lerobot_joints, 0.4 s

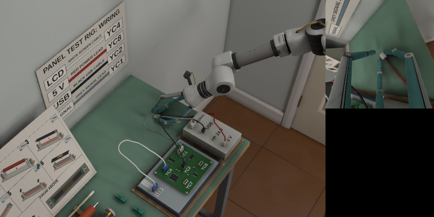R joints 60 54 -90 78 -108 12 5, 701 -229 26, 69 34 -64, -58 -28 -77, 29, tips 0 -21 200, 18 10 200, -18 10 200. Torso joints 479. Base. Camera 172 761 1437, 29 -56 -78, -89 -46 0
{"j1.pos": 59.7, "j2.pos": 53.8, "j3.pos": -89.8, "j4.pos": 77.6, "j5.pos": -107.7, "j6.pos": 12.5, "j7.pos": 4.5, "grip.pos": 16, "thumb_x.pos": 0.0, "thumb_y.pos": -21.1, "thumb_z.pos": 199.8, "index_x.pos": 17.8, "index_y.pos": 10.2, "index_z.pos": 199.9, "middle_x.pos": -18.1, "middle_y.pos": 10.1, "middle_z.pos": 199.7, "t1.pos": 479.2, "forward.pos": 0.0, "left.pos": 0.0, "turn_left.pos": 0.0}

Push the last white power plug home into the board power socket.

{"j1.pos": 59.2, "j2.pos": 53.3, "j3.pos": -90.4, "j4.pos": 76.5, "j5.pos": -106.2, "j6.pos": 11.3, "j7.pos": 2.9, "grip.pos": 16, "thumb_x.pos": 0.0, "thumb_y.pos": -20.4, "thumb_z.pos": 199.8, "index_x.pos": 17.7, "index_y.pos": 10.0, "index_z.pos": 200.0, "middle_x.pos": -17.9, "middle_y.pos": 10.7, "middle_z.pos": 200.3, "t1.pos": 479.1, "forward.pos": 0.0, "left.pos": 0.0, "turn_left.pos": 0.0}
